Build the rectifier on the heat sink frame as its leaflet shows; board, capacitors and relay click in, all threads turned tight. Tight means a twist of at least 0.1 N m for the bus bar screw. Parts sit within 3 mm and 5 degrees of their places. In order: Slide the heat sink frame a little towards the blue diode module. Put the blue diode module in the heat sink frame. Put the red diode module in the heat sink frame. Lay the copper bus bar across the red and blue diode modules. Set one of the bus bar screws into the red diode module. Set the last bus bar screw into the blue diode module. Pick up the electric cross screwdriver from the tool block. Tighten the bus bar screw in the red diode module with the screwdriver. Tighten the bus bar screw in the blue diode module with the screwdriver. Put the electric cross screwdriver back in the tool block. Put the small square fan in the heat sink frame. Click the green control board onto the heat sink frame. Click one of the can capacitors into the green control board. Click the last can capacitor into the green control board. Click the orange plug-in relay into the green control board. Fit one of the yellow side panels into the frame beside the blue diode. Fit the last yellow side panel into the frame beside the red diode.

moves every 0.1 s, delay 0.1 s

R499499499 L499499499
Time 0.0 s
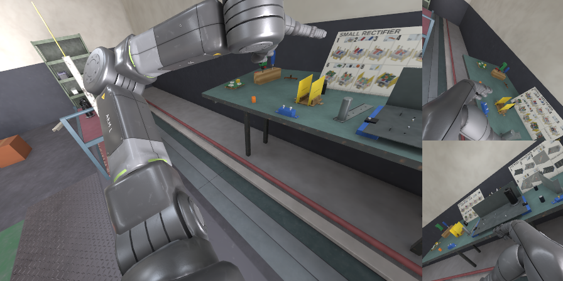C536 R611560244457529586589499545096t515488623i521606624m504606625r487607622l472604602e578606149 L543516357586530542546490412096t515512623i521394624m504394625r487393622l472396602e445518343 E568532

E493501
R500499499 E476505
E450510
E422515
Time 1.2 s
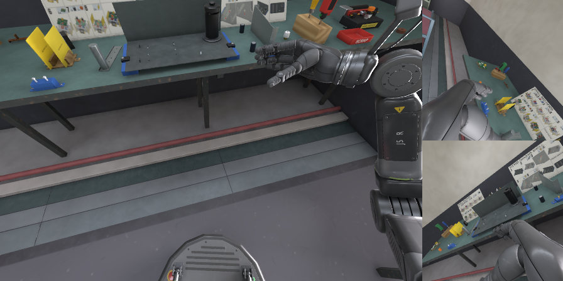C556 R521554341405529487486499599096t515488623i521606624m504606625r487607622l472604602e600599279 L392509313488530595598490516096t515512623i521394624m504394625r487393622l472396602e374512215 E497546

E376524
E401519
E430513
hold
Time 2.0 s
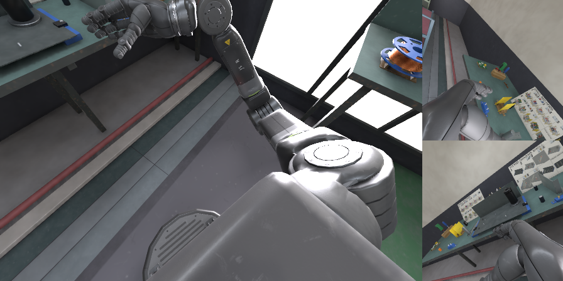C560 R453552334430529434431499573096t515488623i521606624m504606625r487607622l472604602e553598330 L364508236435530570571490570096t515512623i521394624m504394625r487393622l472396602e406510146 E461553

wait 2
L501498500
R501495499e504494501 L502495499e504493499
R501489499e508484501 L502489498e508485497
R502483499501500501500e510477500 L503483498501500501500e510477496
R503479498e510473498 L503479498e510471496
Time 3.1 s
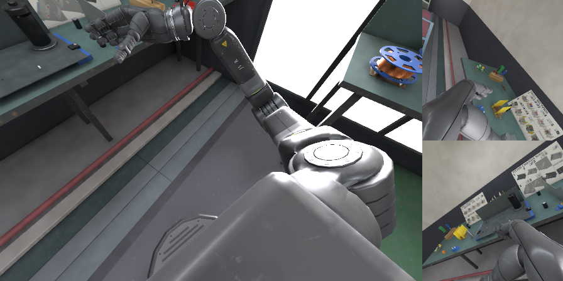C558 R448551339430529434431498572096t515488623i521606624m504606625r487607622l472604602e553594336 L360507240435529570571490570096t515512623i521394624m504394625r487393622l472396602e408505149 E461553

R500481500e504475497 L500480500e506472499
R501479500e504475497 L501479500e506473499
R501479500e503475498 L501479500e506473500
R500480501e503476498 L500480501e505474500
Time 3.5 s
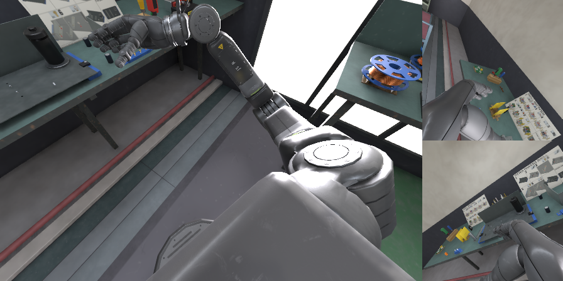C556 R445552342431529434431498572096t515488623i521606624m504606625r487607622l472604602e552592338 L357508244435529570571490570096t515512623i521394624m504394625r487393622l472396602e408503152 E461553

R500482501e503477497 L500481501e504475500
R500481501e503477497 L500479500e504474500
R500479500e502476498 L500479500e504474500
R501480500e502476498 L500480501e504475501
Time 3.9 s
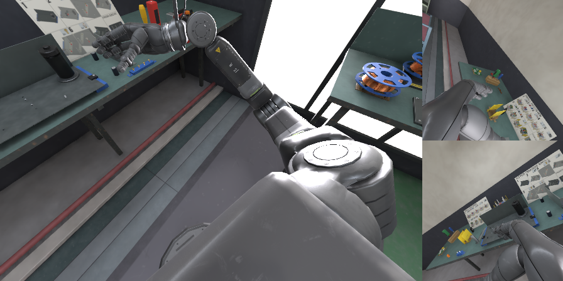C555 R442554346431529434431498572096t515488623i521606624m504606625r487607622l472604602e550592340 L354509247435529570571490570096t515512623i521394624m504394625r487393622l472396602e408501155 E461553

R501481501e503477498 L500481501e503475501
R500481501e502476498 L500481501e503475500
R500479500e502475499 L500479501e503475500
R500479500e502476499 L500479500e503475501
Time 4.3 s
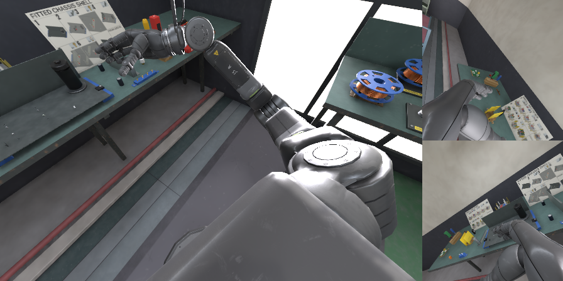C554 R441555348431529434431498572096t515488623i521606624m504606625r487607622l472604602e550591342 L352510250435529570571490570096t515512623i521394624m504394625r487393622l472396602e408500158 E461553

R500479501e502476500 L500479500499500499500e503475501
R500480501499500499500e502476500 L500479501e503475501
R500481500e503477500 L500480501e503476501
R500483500e504478499 L500483500e502478501
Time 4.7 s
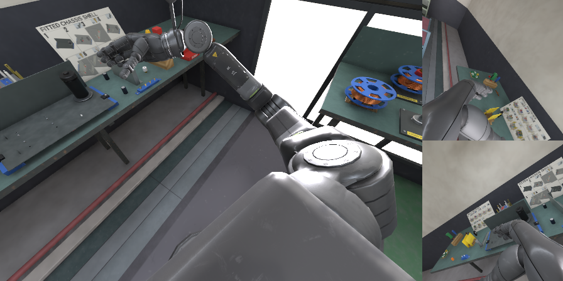C553 R439556350431529434431498572096t515488623i521606624m504606625r487607622l472604602e549590343 L351511251435530570571490570096t515512623i521394624m504394625r487393622l472396602e408498160 E461553

R500487500e504483499 L500488500e501481500
R500494500e503490499 L501494500e501489501
Re502496500 L501498500
R501499500
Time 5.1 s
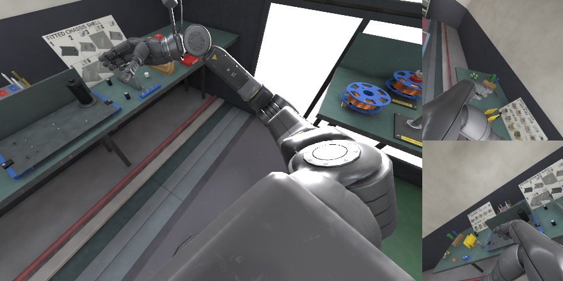C553 R439558350431529434431499572096t515488623i521606624m504606625r487607622l472604602e550590343 L350513252435530570571490570096t515512623i521394624m504394625r487393622l472396602e408498160 E461553

hold
hold
Rm500499500
Ri498500500m500485500r500492501l500499501
Ri496500500m500453485r500462496l502480507
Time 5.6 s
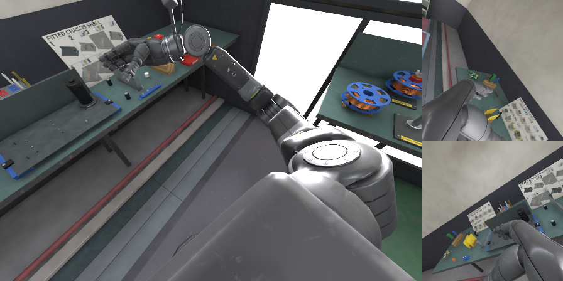C553 R439558350431529434431499572096t515488623i521606624m504605625r487606622l472604602e551590343 L351513252435530570571490570096t515512623i521394624m504394625r487393622l472396602e408498160 E461553

Ri495500500m501445465r502437471l505448498
Rm502459453r502447450l507438471
Ri498500500m502483465r502474452l505459452
Rm501495483r501496473l502486462
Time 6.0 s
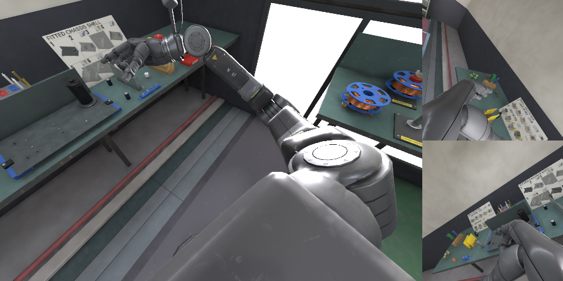C553 R439558350431529434431499572072t515488623i516604624m505546584r489541583l478542589e551590343 L351513252435530570571490570096t515512623i521394624m504394625r487393622l472396602e408498160 E461553

Rl500500483
Rr500500497l500501496
Rm500500499l500501498 B501499501
Rr500500499 B506497506
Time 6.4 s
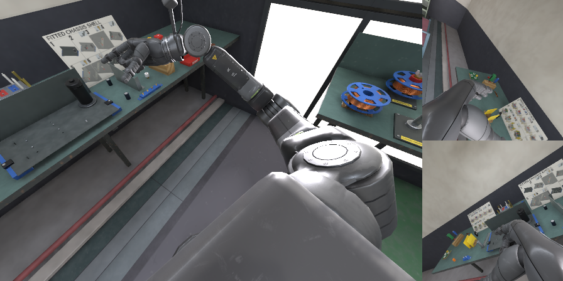C553 R439558350431529434431499572072t515488623i515605624m506544575r490540567l478538561e551590343 L351513252435530570571490570096t515512623i521394624m504394625r487393622l472396602e408498160 E461553

B512495512
Rl501500499 B518492518
B524489524
B531487530
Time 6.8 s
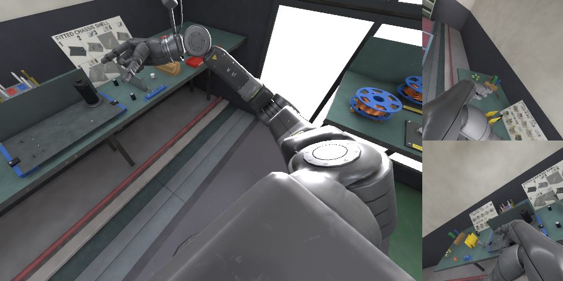C553 R439557351431529434431499572072t515488623i515605624m506544574r490540566l479539560e552590343 L350513252435530570571490570096t515512623i521394624m504394625r487393622l472396602e408498161 E461553

B536485535
B541483540
B545481545
B549480549
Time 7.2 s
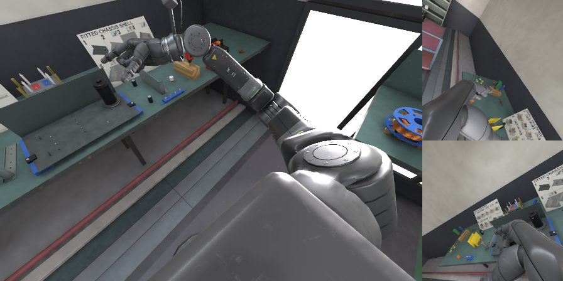C553 R439558350431529434431499572072t515488623i515605624m506544574r490540566l479539560e553590340 L350513252435530570571490570096t515512623i521394624m504394625r487393622l472396602e407498160 E461553

B554478553
B558477556
L498500503 B561476559
B563475562
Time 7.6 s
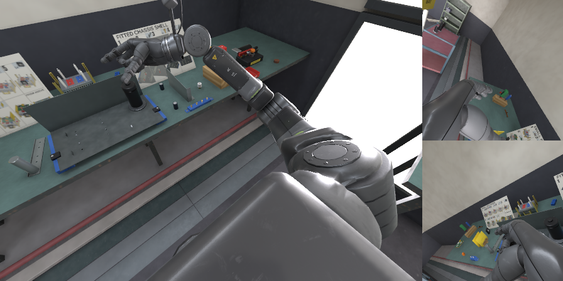C553 R439557350431529434431499572072t515488623i515605624m506544574r490540566l479539560e553590339 L350513252435530570571490570096t515512623i521394624m504394625r487393622l472396602e407498159 E461553

B565475564
B566474565
B566474565
B567474565
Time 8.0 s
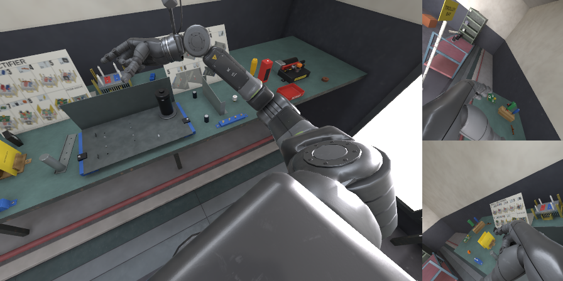C553 R439558350431529434431499572072t515488623i515605624m506544574r490540566l479539560e554590338 L350513252435530570571490570096t515512623i521394624m504394625r487393622l472396602e407498158 E461553

B566475565
B566475565
B564475562
B560475558
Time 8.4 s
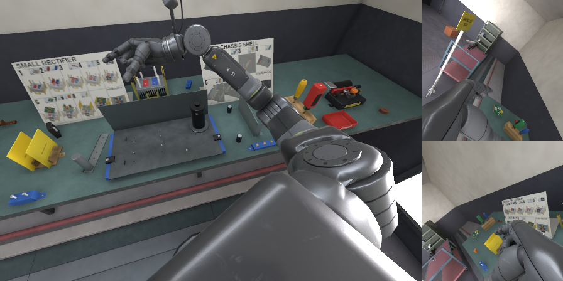C553 R439557353431529434431499572072t515488623i515606624m506544574r490540566l479539560e554590342 L350513255435530570571490570096t515512623i521394624m504394625r487393622l472396602e407497165 E461553

B558475555
B554478553
B550481549
B546482546
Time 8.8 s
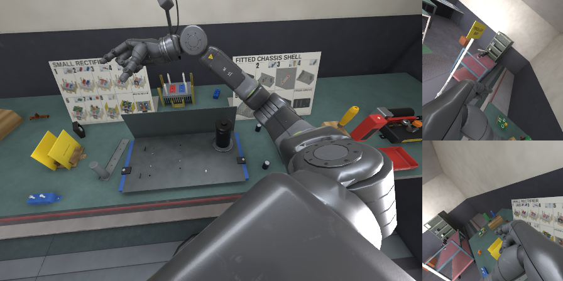C553 R436558353431529434431499572072t515488623i515606624m506544574r490540566l479539560e548590342 L348514255435531570571490570096t515512623i521394624m504394625r487393622l472396602e404497164 E461553

B543483543
B535485535
B528487528
B522489523
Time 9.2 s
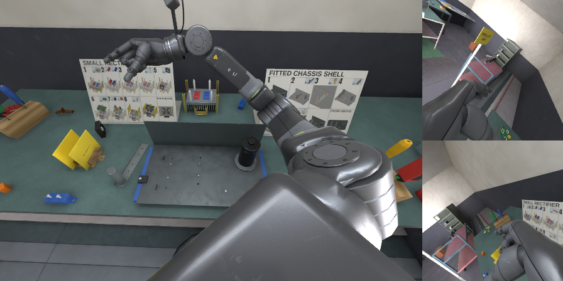C553 R440558352431529434431498572072t515488623i515606624m506544574r490540566l479539560e552591344 L351513254435530570571490570096t515512623i521394624m504394625r487393622l472396602e408497164 E461553

B517493517
B512496512
B506498505
hold
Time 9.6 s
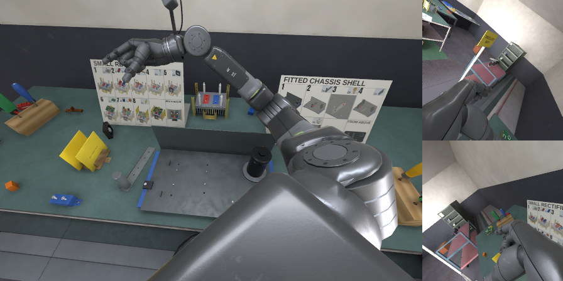C553 R439558352431529434431499572072t515488623i515606624m506544574r490540566l479539560e551591345 L350514253435530570571490570096t515512623i521394624m504394625r487393622l472396602e408498164 E461553

hold
hold
hold
hold
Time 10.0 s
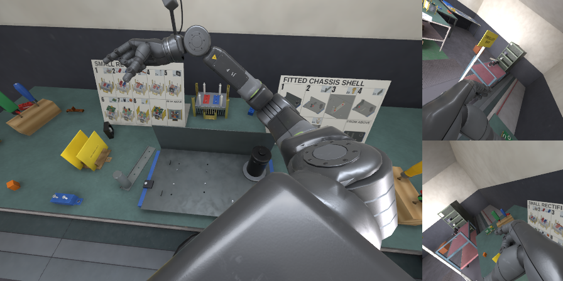C553 R439558353431529434431499572072t515488623i515606624m506544574r490540566l479539560e550591347 L350514255435530570571490570096t515512623i521394624m504394625r487393622l472396602e408497166 E461553

hold
hold
hold
hold
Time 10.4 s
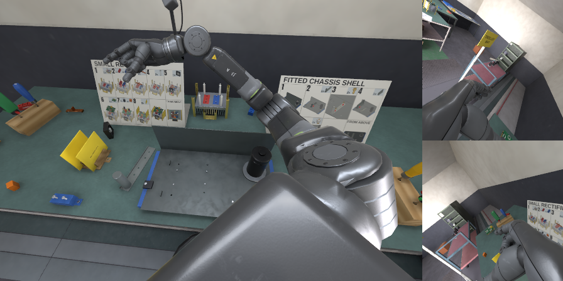C553 R439558353431529434431499572072t515488623i515606624m506544574r490540566l479539560e550591346 L350514254435530570571490570096t515512623i521394624m504394625r487393622l472396602e408497166 E461553

R508507507499506499500t500501500i500499500
R515513511498512497500t500506502i500494502
R521517513498515496500t500511501i500489501 L501501503
R522518513498517496500t500515501i500485501
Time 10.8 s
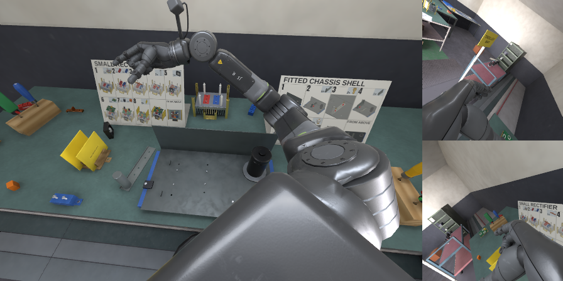C553 R443561355424530442440502580067t515491624i515602625m506544574r490540566l479539560e555591345 L350514254435530570571490570096t515512623i521394624m504394625r487393622l472396602e408497166 E461553

R523519514498518496500i500488500
R523519514498518496500t500510500i500489500
R522519514497518496500t500512500i500488500
R522519514497518495500t500512500i500489500
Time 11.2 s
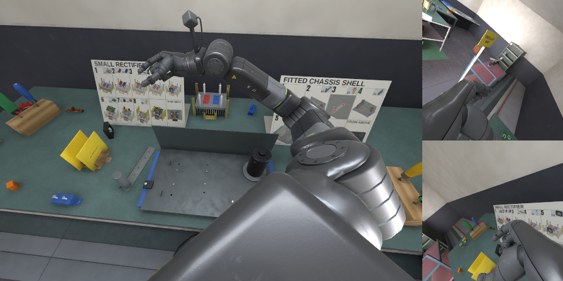C553 R452569361413534463463507593043t515507625i516585626m506544574r490540566l479539560e569590342 L350514255435530570571490570096t515512623i521394624m504394625r487393622l472396602e408497166 E461553

R522518515497518495500t500510500i500489500
R522519515497518496500t500509500
R522519514498518496500t500509500i500495500
R521519514498518495500t500503499i500494499
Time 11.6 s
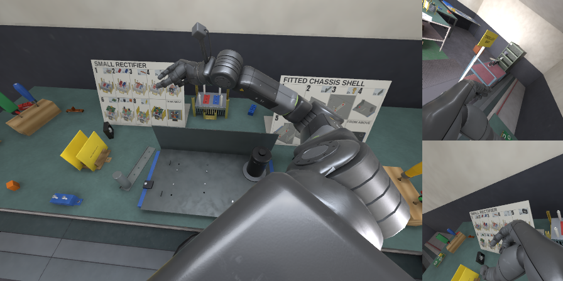C553 R462576368409539486491513599023t515520625i516572626m506544574r490540566l479539560e577590338 L350514255435530570571490570096t515512623i521394624m504394625r487393622l472396602e408497166 E461553

R521518514498518495500t501519494i502476493m500500498r500500498l500500498e503508493
R521519514497518496500t500501500i500498500m500500501r500501500l500501500
R520519514497518496500t501517496i502486496m500500499r500500499l500500499
R520519514497518495500t499493502i498512503m500500501r500500501l500500501
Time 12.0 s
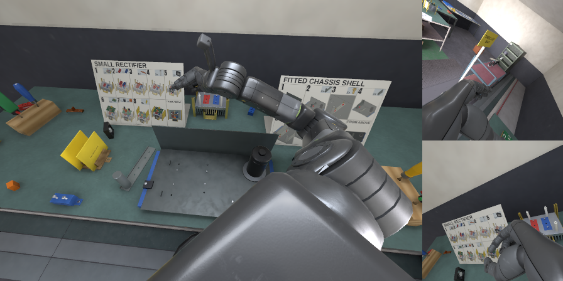C553 R471584374411545510518516597007t515530623i516560624m506544574r490540565l479539559e579593334 L350514255435530570571490570096t515512623i521394624m504394625r487393622l472396602e408497166 E461553

R520519514498518495500
R520519514498518495500
R519520514497518495500t500496501i500504501e497499503
R518519514497518496500i500501500e505473514
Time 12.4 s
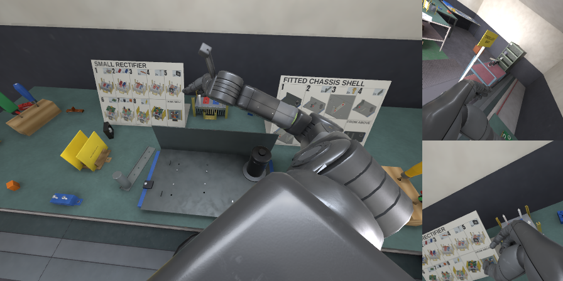C553 R480592380420551531545516588015t515526624i515568625m506544574r490540566l478539559e578597333 L350514255435530570571490570096t515512623i521394624m504394625r487393622l472396602e408497166 E461553

R519519514498518496500e508458520
R522519515498519495500e503461519
R522519515497519495500e496473515
R521518515497518495500e492486510
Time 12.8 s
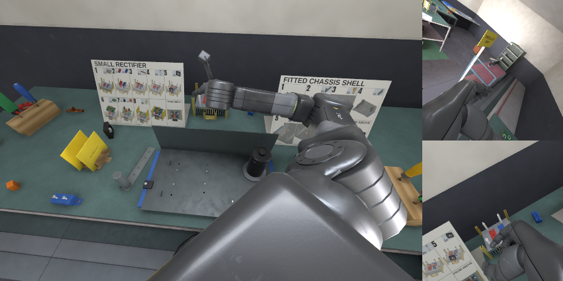C553 R490599386435557550569515571016t515525624i515569625m506544574r490540566l478539559e580583339 L350514255435530570571490570096t515512623i521394624m504394625r487393622l472396602e408497166 E461553

R519519514497518495500e490495508
R518520514497518496500e488501506
R519520515497518496500e487503505
R519519515497518495500e488502505
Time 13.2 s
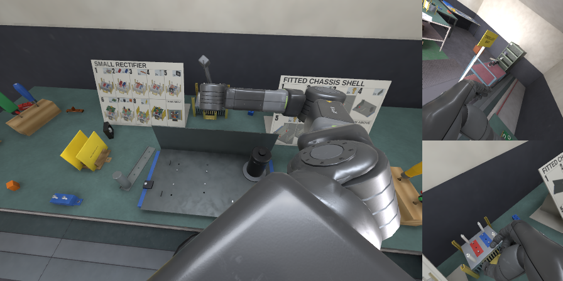C553 R499607393455563563586513549016t515525624i515569625m506544574r490540566l478539559e576580343 L350514255435530570571490570096t515512623i521394624m504394625r487393622l472396602e408497166 E461553

R519519515498518495500e487498507
R518520515498518496500e487494508
R519520516497519496500e487493508
R519519516497519496500e486492508
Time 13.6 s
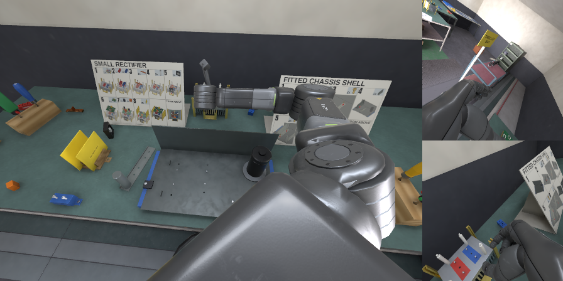C553 R508615399477567571597508524016t515525624i515569625m506544574r490540566l478539559e570580346 L350514255435530570571490570096t515512623i521394624m504394625r487393622l472396602e408497166 E461553

R519519516497518495500e485492508
R518519516498517495500e486493507
R514520514498513497500e489495505
R509520512498509498500e492497503
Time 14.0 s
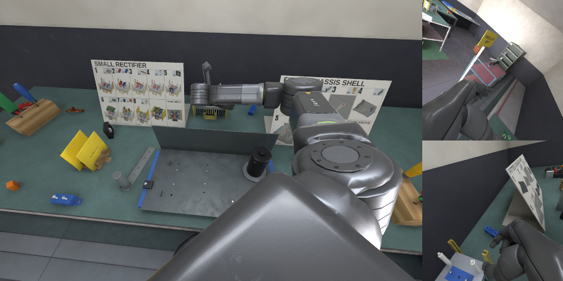C553 R517622405501570571600501497016t515525624i515569625m506544574r490540566l478539559e563577349 L350514255435530570571490570096t515512623i521394624m504394625r487393622l472396602e408497166 E461553

R505514508e496498502
R501506504500501500500
hold
hold
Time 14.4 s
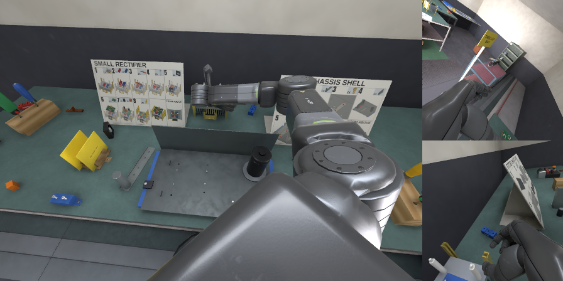C553 R519626407506571570600500491016t515525624i515569625m506544574r490540566l478539559e559577350 L350514254435530570571490570096t515512623i521394624m504394625r487393622l472396602e408497166 E461553

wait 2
R500503502
R499504503
R499504504
hold
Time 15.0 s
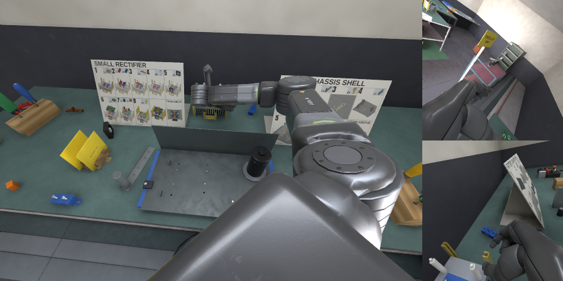C553 R519627408506571570600500492016t515525624i515569625m506544574r490540566l478539559e559577350 L350514254435530570571490570096t515512623i521394624m504394625r487393622l472396602e408497166 E461553

R500503502
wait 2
R501508503
R502514504e501496501
R502517504e499494502
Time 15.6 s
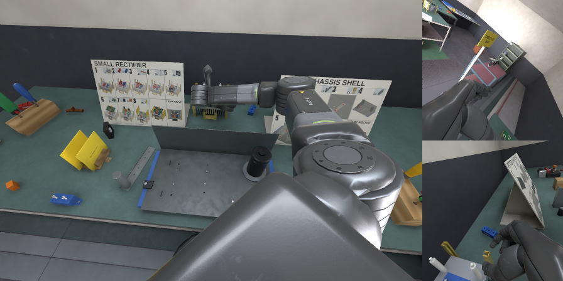C553 R519628408506571570600500492016t515525624i515569625m506544574r490540566l478539559e559577350 L350514254435530570571490570096t515512623i521394624m504394625r487393622l472396602e408497166 E461553

R501515505e499496501
R501514505e499498501
R500513505e499498501
R500509504e500498501
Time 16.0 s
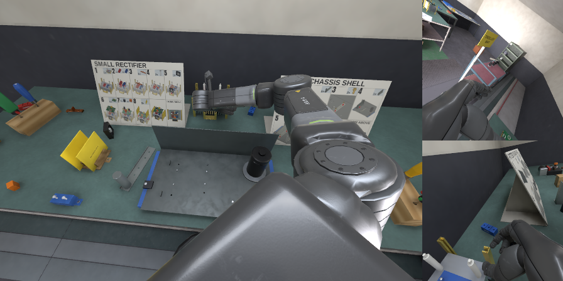C553 R520634409506571571600500492016t515525624i515569625m506544574r490540566l478539559e557577351 L350514254435530570571490570096t515512623i521394624m504394625r487393622l472396602e408497166 E461553

hold
hold
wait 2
Rt500502500i500499500
Rt500505500i500496500
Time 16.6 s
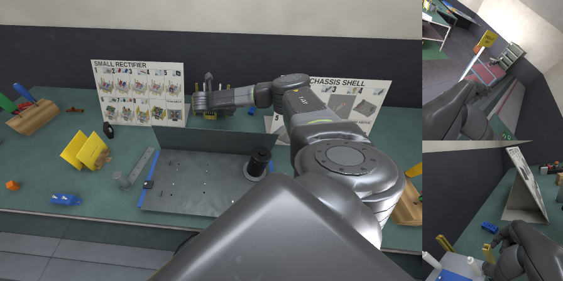C553 R520635410506571570600500492016t515525624i515569625m506544574r490540566l478539559e556576351 L350514254435530570571490570096t515512623i521394624m504394625r487393622l472396602e408497166 E461553

Ri500496500
Rt500504500i500495500
Rt500504500i500495500
Ri500495500
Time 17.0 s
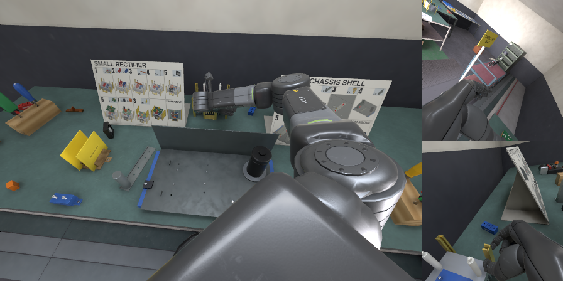C553 R520635410506571570600500492009t515530624i515564625m506544574r490540566l478539559e556576351 L350514254435530570571490570096t515512623i521394624m504394625r487393622l472396602e408497166 E461553

Rt500504500i500495500
Rt500504500i501495500
Rt500499500i501495500
Rt500499500i501495500
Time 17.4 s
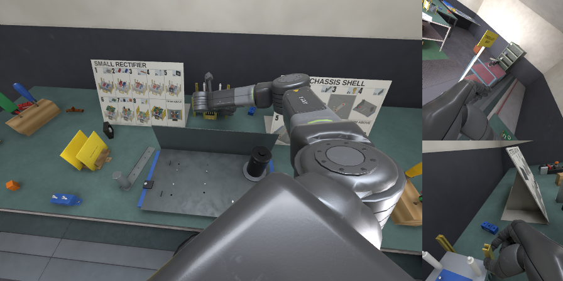C553 R520635410506571570600500492003t515533625i516558626m506544574r490540566l478539559e556576351 L350514254435530570571490570096t515512623i521394624m504394625r487393622l472396602e408497166 E461553

Rt500505499i500496499
Rt501515496i502487495m500500498r500500498l501500498
Rt503524491i504479490m500500497r500500497
Rt503526489i505476488m500500497l501500497
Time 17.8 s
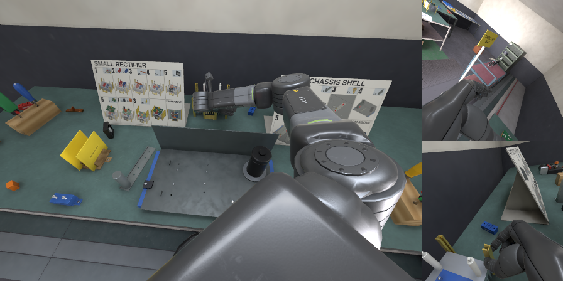C553 R520635410506571570600500492001t515534624i516556625m506544573r490540565l479539559e556576351 L350514254435530570571490570096t515512623i521394624m504394625r487393622l472396602e408497166 E461553

Rt503526489i505476488m500500497r500500497
R502502501m500500497r500500497l501500497
R505501500m500500497
R508501499m500500497r500500497l500500498e510491500
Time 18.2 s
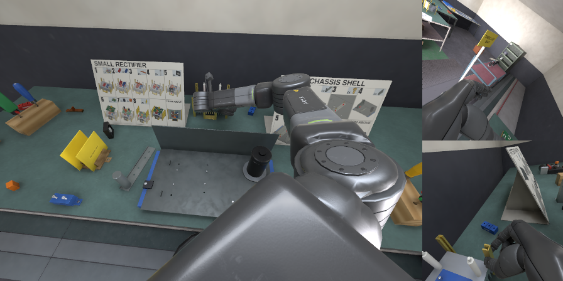C553 R520635410505571570600501492000t515534624i516555625m506544569r490540561l479539555e556576351 L350514254435530570571490570096t515512623i521394624m504394625r487393622l472396602e408497166 E461553

R510501498t503527489m500500497l500500498e509489501
R511501497i504478490m500500497r500501497l500500498
R512501496
R513501496i504479490m500500497l500501499
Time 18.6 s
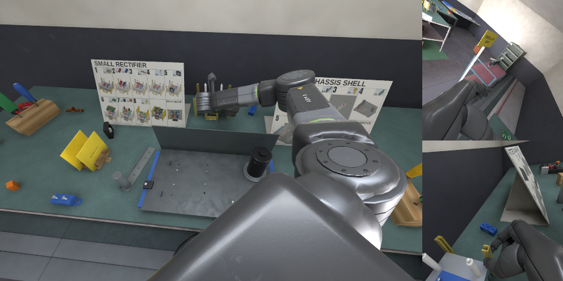C553 R523635408505571570600501492001t515533625i517554625m506544566r490540558l479539553e559574351 L350514254435530570571490570096t515512623i521394624m504394625r487393622l472396602e408497165 E461553

R512501497
R512501497m500501498r499501499l500501499
R512501497
R510501498
